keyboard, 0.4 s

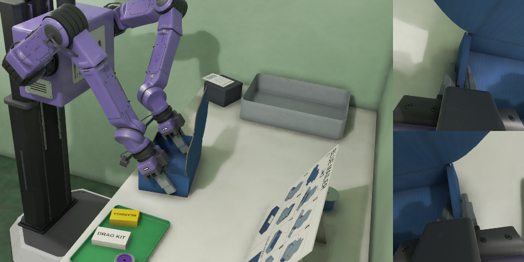R -17 883 1165, 59 80 -10, -18 0 -98, 13. L 22 883 1386, 57 81 -11, -17 -2 -99, 14. Base. Camera 1670, 3 51 86, 100 -7 0

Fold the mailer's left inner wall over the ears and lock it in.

R> r1 z49 L> z30
